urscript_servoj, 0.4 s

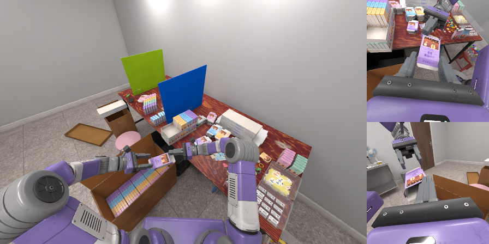R joints -5 54 -5 100 78 78 29, 447 87 250, -13 99 -1, 99 13 1, 0. L joints 13 8 -20 129 56 58 40, 376 199 277, 38 -77 -51, -90 -43 -2, 53. Torso joints 201. Camera 52 2 894, 72 2 -70, 3 -100 0
servoj([-0.0934, 0.9359, -0.0947, 1.7436, 1.3591, 1.3648, 0.5004]) # right
rq_move(255) # right
servoj([0.2296, 0.1379, -0.3544, 2.2486, 0.9744, 1.0170, 0.6978]) # left
rq_move(110) # left
set_torso([0.201])

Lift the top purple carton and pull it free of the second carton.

servoj([0.3992, 0.3516, -0.3897, 2.1394, 1.0907, 1.2965, 0.4431]) # left
rq_move(225) # left
